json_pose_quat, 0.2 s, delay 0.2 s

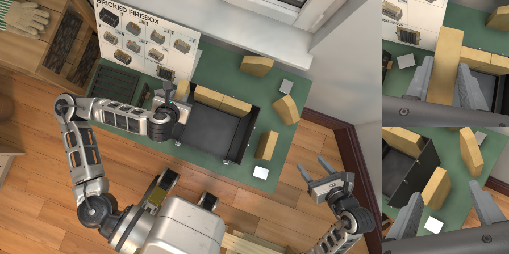R 478 -262 323, 45 53 -71, 76 -64 0, 60. L 452 210 336, 58 13 -80, 20 -98 -1, 32. Base. Camera 317 76 1184, 8 6 -100, 51 -86 -1
{"right": {"position": [0.478, -0.262, 0.323], "rotation": [0.159, -0.840, -0.391, -0.343], "gripper": 0.060}, "left": {"position": [0.452, 0.210, 0.336], "rotation": [0.036, -0.944, -0.095, -0.313], "gripper": 0.032}, "base": [0.000, 0.000, 0.000]}

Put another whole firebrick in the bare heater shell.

{"right": {"position": [0.478, -0.260, 0.323], "rotation": [0.158, -0.840, -0.391, -0.342]}, "left": {"position": [0.450, 0.212, 0.339], "rotation": [0.037, -0.944, -0.094, -0.315], "gripper": 0.000}, "base": [0.000, 0.000, -0.040]}
